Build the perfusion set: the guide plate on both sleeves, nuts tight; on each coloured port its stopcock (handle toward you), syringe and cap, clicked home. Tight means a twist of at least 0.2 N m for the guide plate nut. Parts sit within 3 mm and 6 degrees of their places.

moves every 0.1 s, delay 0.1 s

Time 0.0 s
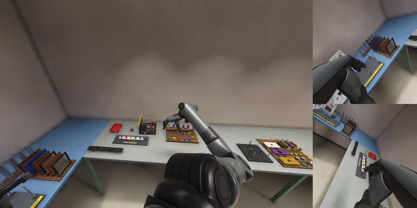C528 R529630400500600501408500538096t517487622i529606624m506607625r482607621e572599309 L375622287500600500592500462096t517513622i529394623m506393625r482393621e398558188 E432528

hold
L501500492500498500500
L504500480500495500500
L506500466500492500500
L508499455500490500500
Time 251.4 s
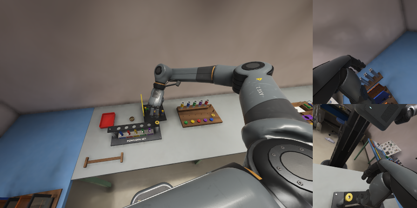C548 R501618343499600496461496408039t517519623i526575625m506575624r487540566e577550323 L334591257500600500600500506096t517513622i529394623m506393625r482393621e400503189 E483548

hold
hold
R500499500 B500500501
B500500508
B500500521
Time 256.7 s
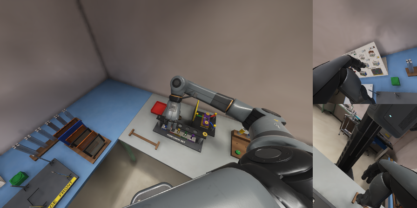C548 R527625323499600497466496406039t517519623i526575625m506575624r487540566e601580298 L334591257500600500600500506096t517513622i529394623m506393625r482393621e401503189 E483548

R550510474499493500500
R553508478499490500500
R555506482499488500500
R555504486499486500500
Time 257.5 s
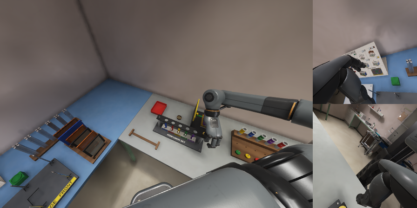C548 R574630308500600497502497400039t517519623i526575625m506575624r487540566e620546277 L334590257500600500600500506096t517513622i529394623m506393625r482393621e401503189 E483548

R556502489500485500500
R556502489500485500500
R556502490500484500500
R556502490500485500500
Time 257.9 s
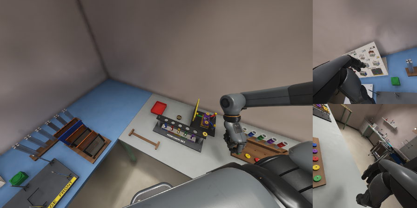C548 R599632304501600496525496403039t517519623i526575625m506575624r487540566e610519280 L334591257500600500600500506096t517513622i529394623m506393625r482393621e401503189 E483548

R556503490500487500500
R555506490500488500500
R552509490500490500500
R549510491500492499500
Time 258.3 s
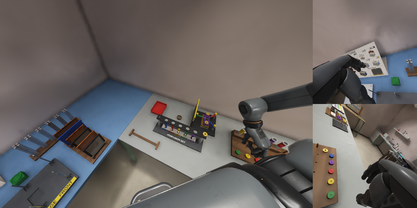C548 R622634300501600496542496409039t517519623i526575625m506575624r487540566e607514279 L334590257500600500600500506096t517513622i529394623m506393625r482393621e400503189 E483548

R545512492500493499500
R544514492500495500500
R542515492500497500500
R541516492500497499500
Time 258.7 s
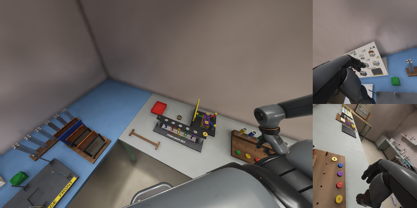C548 R641640296501600496549496413039t517519623i526575625m506575624r487540566e611519278 L334590257500600500600500506096t517513622i529394623m506393625r482393621e401503189 E483548

R541516493
R541516493501498500500
R540516494501498500500
R540516494500498500500
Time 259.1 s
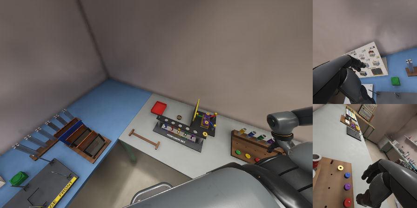C548 R659647294501600497552496414039t517519623i526575625m506575624r487540566e616529275 L334590257500600500600500506096t517513622i529394623m506393625r482393621e401503189 E483548

R540516493500498500500
R540516493500497499500
R539516494501497499500
R536515495
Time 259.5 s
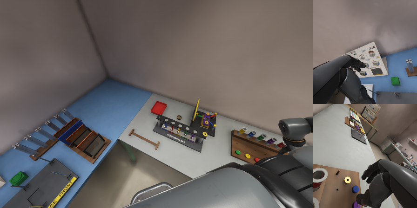C548 R674653291502600496554496416039t517519623i526575625m506575624r487540566e620538272 L334590257500600500600500506096t517513622i529394623m506393625r482393621e401503189 E483548

R529512496500498500500
R520508497
R510504499
R503501500
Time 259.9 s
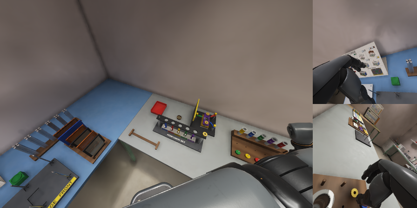C548 R686658289501600496556496417039t517519623i526575625m506575624r487540566e622551269 L334590257500600500600500506096t517513622i529394623m506393625r482393621e400503189 E483548

hold
hold
hold
Re501503495
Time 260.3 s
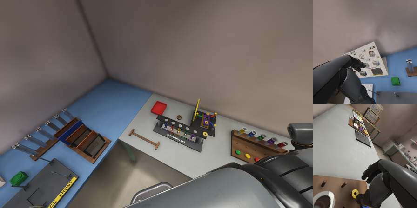C548 R686658289502600496556496417039t517519623i526575625m506575624r487540566e622551269 L334590257500600500600500506096t517513622i529394623m506393625r482393621e401503189 E483548

R500501501
Re502505490
Re503506487
Re503509482
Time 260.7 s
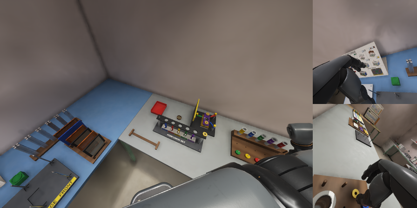C548 R686659289502600496556496417039t517519623i526575625m506575624r487540566e623552268 L334591257500600500600500506096t517513622i529394623m506393625r482393621e400503189 E483548

R499500500e504513476
Re503512478
Re501509485
Re501512487
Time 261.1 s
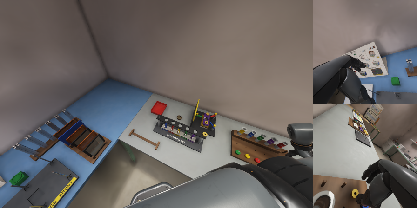C548 R686658289502600496556496417039t517519623i526575625m506575624r487540566e624556261 L334591257500600500600500506096t517513622i529394623m506393625r482393621e400503189 E483548

R499500502e500512487
R499501502e499513487
Re499515488
Re498515487
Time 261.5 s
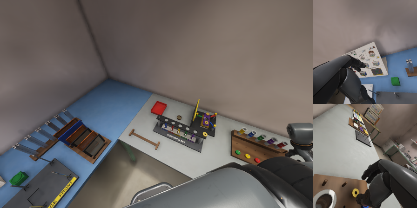C548 R686658289502600496555496417039t517519623i526575625m506575624r487540566e624563254 L334591257500600500600500506096t517513622i529394623m506393625r482393621e401503189 E483548

hold
hold
hold
R497504502500499500500
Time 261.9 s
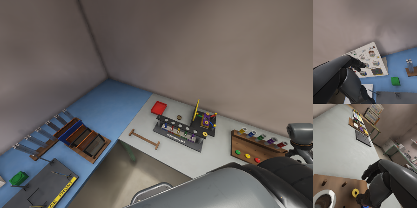C548 R686658289502600496555496417039t517519623i526575625m506575624r487540566e624565252 L334590257500600500600500506096t517513622i529394623m506393625r482393621e401503189 E483548

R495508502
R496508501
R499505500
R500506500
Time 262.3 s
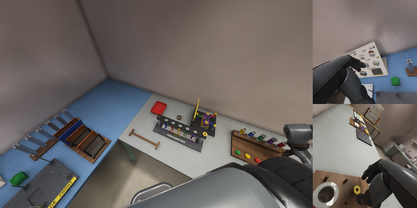C548 R685661290502600496556496417039t517519623i526575625m506575624r487540566e623567253 L334590257500600500600500506096t517513622i529394623m506393625r482393621e401503189 E483548

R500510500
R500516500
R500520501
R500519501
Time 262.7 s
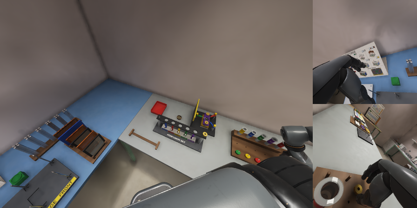C548 R685667290502600496556496417039t517519623i526575625m506575624r487540566e622572255 L334590257500600500600500506096t517513622i529394623m506393625r482393621e401503189 E483548

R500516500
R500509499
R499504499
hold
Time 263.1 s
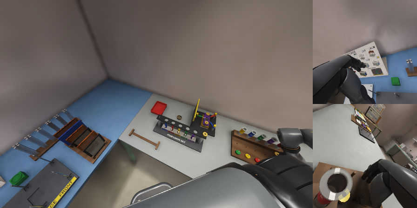C548 R685671290502600497556496417039t517519623i526575625m506575624r487540566e622575257 L335591257500600500600500506096t517513622i529394623m506393625r482393621e401503189 E483548

Rt500500501
R500502499
R500493499t501499501
R500481500500499500500
